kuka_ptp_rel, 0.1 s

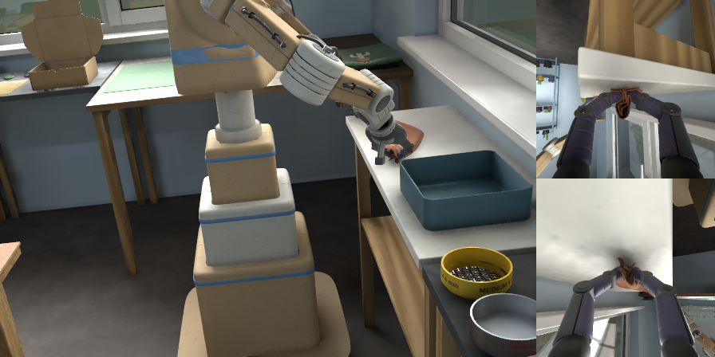R joints 50 57 -85 106 -25 -8 -34, 384 -186 349, 32 60 -73, -88 47 0, 4, tips 0 -10 146, 0 11 146. L joints 41 55 -88 99 -5 5 -43, 382 162 343, 39 -75 -53, 89 46 0, 2, tips 0 10 143, 0 -9 144. Torso joints 490. Base. Camera 70 -1584 922, 0 92 -40, 99 -4 -10

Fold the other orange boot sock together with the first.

R: PTP_REL {A1 3.55, A2 -0.82, A3 0.62, A4 2.40, A5 -5.25, A6 -1.98, A7 2.99}
R: GRIP(1.9)
R: SET_index({index_x 0.0, index_y 2.2, index_z 1.3})
L: GRIP(0.0)
